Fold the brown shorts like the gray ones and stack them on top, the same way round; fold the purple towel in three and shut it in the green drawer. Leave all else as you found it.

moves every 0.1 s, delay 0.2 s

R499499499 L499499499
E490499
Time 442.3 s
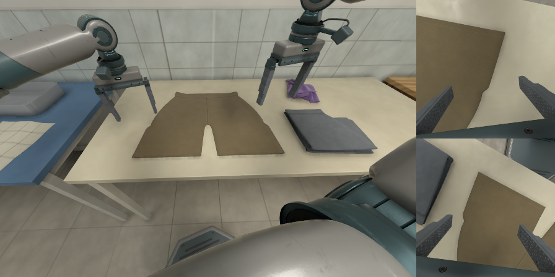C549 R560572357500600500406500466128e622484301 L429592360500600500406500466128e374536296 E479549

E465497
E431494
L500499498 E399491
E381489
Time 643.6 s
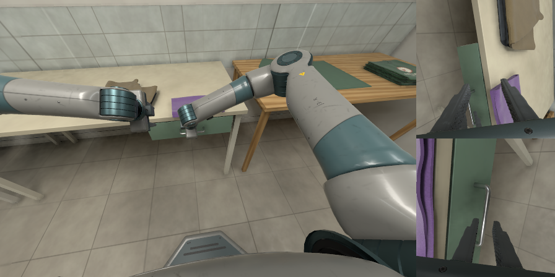C548 R478639386493585553511553416027e559544349 L440598369491571570491429570060e366533302 E492548

hold
hold
L501499499
R501498499
hold
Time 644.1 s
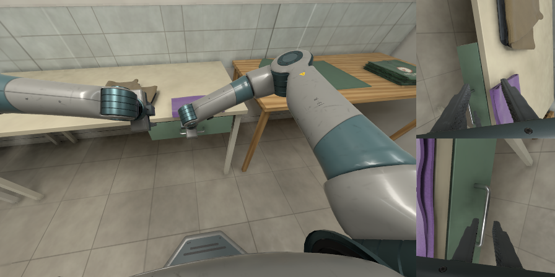C548 R478639386493585553511553416027e559544349 L440598369491571570491429570060e366533303 E492548

R501501501
R501505505
R500510509
R499514512
R499517513
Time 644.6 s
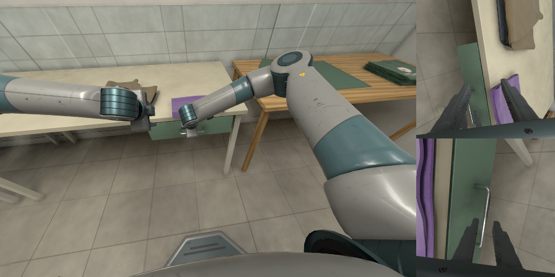C548 R478641388493585553511553416027e559545349 L440598369491571570491429570060e366533303 E492548

R499519513
R499519512e493515501
R499517510e493514501
R499513507e494511501
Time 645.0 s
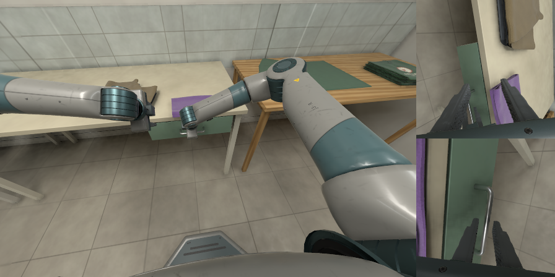C548 R478647392493585552511553416027e557550349 L440598369491571570491430570060e366533302 E492548

R500508503e497508500
hold
R501500500
hold
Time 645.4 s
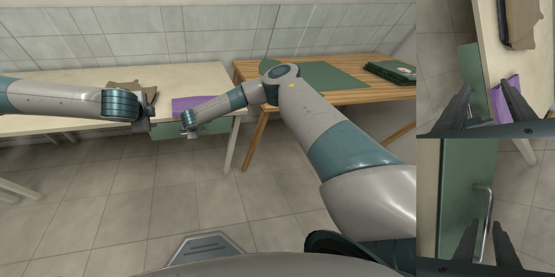C548 R477651394493585553511553416027e556553349 L440598369491571570491429570060e366533303 E492548

hold
R501499499500499500473
hold
hold
hold
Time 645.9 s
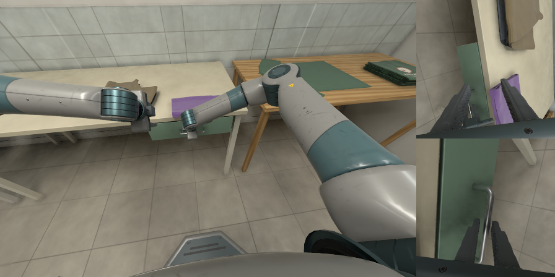C548 R477651394493585553511553416012e556553349 L440598369491571570491429570060e366533302 E492548

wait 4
R501499498
R501499496
R502499493
R502499491
R502499489
R502499490
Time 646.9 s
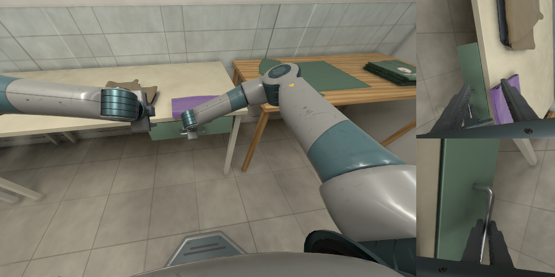C548 R478651393493585553512553416012e557552349 L440598369491571570491430570060e366533302 E492548

R502499490
R502499490
R502499490
R502499490
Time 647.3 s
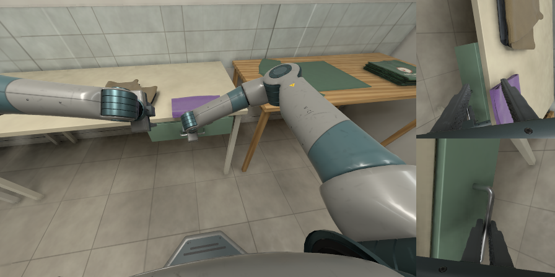C548 R478651391493585553512553416012e557552349 L440598369491571570491430570060e366533302 E492548

R502499490
R502499489
R502499489
R502499490
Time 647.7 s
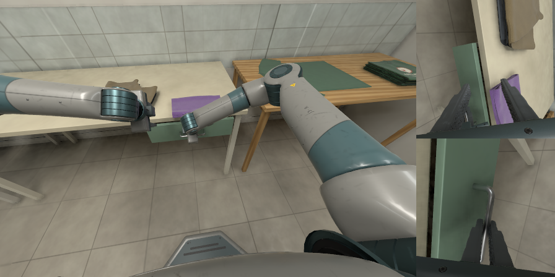C548 R478651388493585553512553416012e558553349 L440598369491571570491430570060e366533302 E492548

R502499490
R502499490
R502499490
R502499490
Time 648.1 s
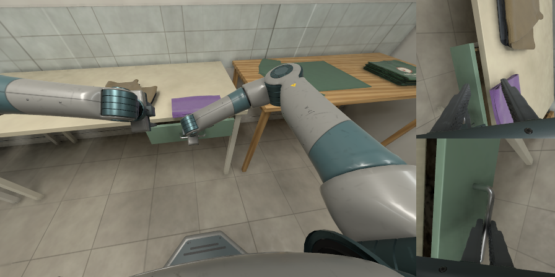C548 R479651386493585553512553416012e558553349 L440598369491571570491430570060e366533302 E492548

R502499490
R502499489
R502499489
R502499489
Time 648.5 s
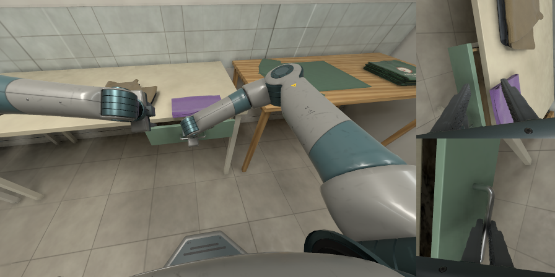C548 R479651383493585553512553416012e558553349 L440598369491571570491430570060e366533302 E492548

R502499490
R502499490
R501499490
R501499490
